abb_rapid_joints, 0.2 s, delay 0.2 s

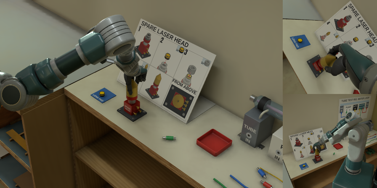R joints -29 128 -10 107 69 -11 62, 512 -405 128, 0 0 -100, 100 -6 0, 38, tips 12 21 124, 24 74 125, 6 74 125, -10 43 56, -22 42 51. Torso joints 729. Base. Camera -966 -790 1222, 78 18 -59, 24 -97 1
MoveAbsJ [-29.3,128.4,-9.5,106.9,68.6,-11.4,62.5], vmax, fine, tool0;
g_MoveTo 38.4;
Set_thumb [12.0,20.9,123.9];
Set_index [24.2,74.3,125.4];
Set_middle [6.1,74.3,125.0];
Set_ring [-10.0,43.2,55.7];
Set_little [-21.9,42.0,51.0];
Set_torso [728.6];
Set_base [0.0,0.0,0.0];

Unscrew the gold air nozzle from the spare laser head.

MoveAbsJ [-38.1,143.3,-21.4,97.6,55.9,25.6,65.1], vmax, fine, tool0;
g_MoveTo 23.4;
Set_thumb [17.7,47.3,116.0];
Set_index [22.4,58.1,121.4];
Set_middle [6.1,60.6,121.0];
Set_ring [-10.2,43.5,55.6];
Set_little [-21.5,41.7,51.4];
